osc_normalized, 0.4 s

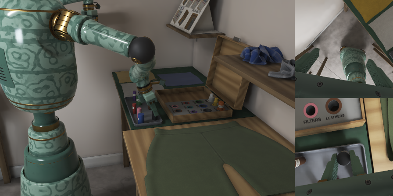R 359 -391 44, 30 -17 -94, -50 -87 0, 27. L 492 269 339, 0 0 -100, 0 -100 0, 110. Base. Camera -556 -1243 630, 66 65 -38, 70 -72 -1

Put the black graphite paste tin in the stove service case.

[0.021, -0.019, 0.247, 0.000, 0.000, 0.000, 0.54, 0.000, 0.000, 0.000, 0.000, 0.000, 0.000, -1.00, 0.000, 0.000, 0.000]
